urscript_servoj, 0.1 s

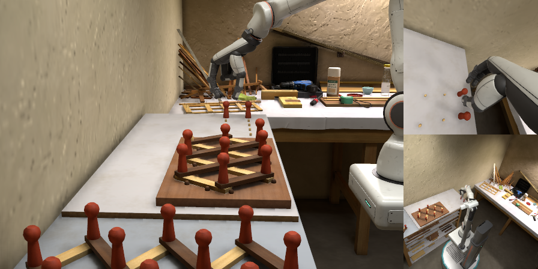R joints 39 4 106 -1 39 -25, 547 -340 96, 0 -1 -100, 86 -50 0, 43, tips 22 34 176, 34 98 178, 9 99 178, -14 57 94, -31 56 84. Torso joints 402. Base. Camera 543 1243 363, 5 -97 -25, -100 -5 -1
servoj([0.6769, 0.0700, 1.8535, -0.0160, 0.6734, -0.4278])
rq_move(174)
set_thumb([0.022, 0.034, 0.176])
set_index([0.034, 0.098, 0.178])
set_middle([0.009, 0.099, 0.178])
set_ring([-0.014, 0.057, 0.094])
set_little([-0.031, 0.056, 0.084])
set_torso([0.402])
set_base([0.000, 0.000, 0.0000])

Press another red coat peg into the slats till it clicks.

servoj([0.6742, 0.0780, 1.8794, -0.0002, 0.6350, -0.4225])
rq_move(190)
set_thumb([0.022, 0.038, 0.177])
set_index([0.034, 0.094, 0.179])
set_middle([0.009, 0.094, 0.178])
set_little([-0.030, 0.056, 0.084])
set_base([0.000, 0.000, 0.0001])
